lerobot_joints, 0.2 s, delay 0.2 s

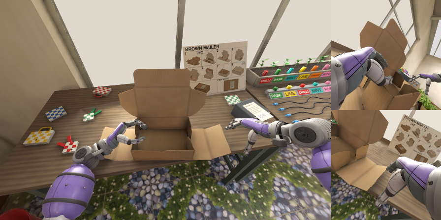R joints 20 52 2 113 63 -60 4, 452 -295 73, 0 23 -97, 96 26 6, 96, tips 15 -12 123, 21 105 124, 4 106 125, -12 102 122. L joints 25 15 0 86 115 -57 -32, 474 87 90, 2 -99 -15, -92 4 -39, 34, tips 17 -24 122, 21 -73 125, 4 -73 125, -12 -74 121. Torso joints 444. Base. Head -1 45. Camera 162 -1 531, 71 -1 -71, -1 -100 0
{"right_j1.pos": 20.0, "right_j2.pos": 51.8, "right_j3.pos": 2.3, "right_j4.pos": 112.8, "right_j5.pos": 63.4, "right_j6.pos": -60.3, "right_j7.pos": 4.0, "right_grip.pos": 100, "right_thumb_x.pos": 14.5, "right_thumb_y.pos": -12.3, "right_thumb_z.pos": 122.9, "right_index_x.pos": 21.0, "right_index_y.pos": 105.1, "right_index_z.pos": 124.4, "right_middle_x.pos": 4.0, "right_middle_y.pos": 105.5, "right_middle_z.pos": 125.1, "right_ring_x.pos": -12.2, "right_ring_y.pos": 102.0, "right_ring_z.pos": 122.3, "left_j1.pos": 25.4, "left_j2.pos": 15.1, "left_j3.pos": 0.0, "left_j4.pos": 86.1, "left_j5.pos": 114.7, "left_j6.pos": -56.8, "left_j7.pos": -31.8, "left_grip.pos": 36, "left_thumb_x.pos": 17.5, "left_thumb_y.pos": -23.9, "left_thumb_z.pos": 122.4, "left_index_x.pos": 20.7, "left_index_y.pos": -73.1, "left_index_z.pos": 125.1, "left_middle_x.pos": 4.1, "left_middle_y.pos": -72.9, "left_middle_z.pos": 125.4, "left_ring_x.pos": -12.0, "left_ring_y.pos": -73.7, "left_ring_z.pos": 121.5, "t1.pos": 443.9, "forward.pos": 0.0, "left.pos": 0.0, "turn_left.pos": 0.0, "pan.pos": -0.6, "tilt.pos": 44.9}

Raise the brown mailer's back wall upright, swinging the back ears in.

{"right_j1.pos": 18.8, "right_j2.pos": 50.5, "right_j3.pos": 1.5, "right_j4.pos": 111.0, "right_j5.pos": 63.0, "right_j6.pos": -58.0, "right_j7.pos": 1.9, "right_grip.pos": 75, "right_thumb_x.pos": 15.0, "right_thumb_y.pos": 5.2, "right_thumb_z.pos": 124.9, "right_index_x.pos": 20.9, "right_index_y.pos": 89.7, "right_index_z.pos": 125.8, "right_middle_x.pos": 4.1, "right_middle_y.pos": 88.0, "right_middle_z.pos": 125.4, "right_ring_x.pos": -12.2, "right_ring_y.pos": 87.8, "right_ring_z.pos": 121.5, "left_j1.pos": 24.2, "left_j2.pos": 14.2, "left_j3.pos": 0.4, "left_j4.pos": 85.0, "left_j5.pos": 115.3, "left_j6.pos": -57.1, "left_j7.pos": -32.6, "left_grip.pos": 49, "left_thumb_x.pos": 7.6, "left_thumb_y.pos": -10.5, "left_thumb_z.pos": 122.0, "left_index_x.pos": 20.6, "left_index_y.pos": -73.2, "left_index_z.pos": 125.1, "left_middle_x.pos": 4.1, "left_middle_y.pos": -73.0, "left_middle_z.pos": 125.4, "left_ring_x.pos": -12.4, "left_ring_y.pos": -72.1, "left_ring_z.pos": 121.5, "t1.pos": 443.3, "forward.pos": 0.1, "left.pos": -0.1, "turn_left.pos": 0.0, "pan.pos": -0.6, "tilt.pos": 44.9}
